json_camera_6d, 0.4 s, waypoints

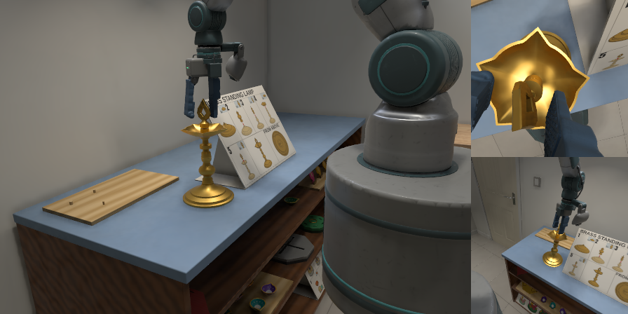R -66 -121 1036, 2 96 30, 90 -15 42, 54. Base. Camera 439, -3 -95 -30
{"arm": {"position": [-0.066, -0.121, 1.036], "rotation": [-0.441, -0.255, 0.860, 0.897, -0.151, 0.415], "gripper": 0.054}, "base": [0.000, 0.000, 0.000]}

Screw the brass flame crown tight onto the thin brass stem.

{"arm": {"position": [-0.083, -0.119, 1.030], "rotation": [-0.604, -0.219, 0.766, 0.796, -0.197, 0.572], "gripper": 0.026}, "base": [0.000, 0.000, 0.000]}
